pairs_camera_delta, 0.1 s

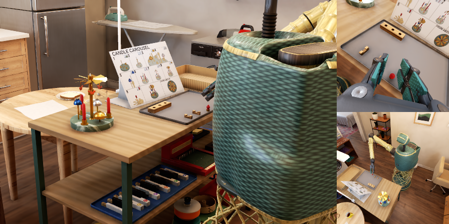R 189 -87 2107, -71 58 40, 26 -31 91, 35. Base. Camera 708, 2 -94 -33

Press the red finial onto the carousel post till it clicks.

position x=+16 y=+2 z=+9 rotation rx=+0.1 ry=-0.2 rz=-0.6 | base forward=+0 left=+0 turn_left=+0.0
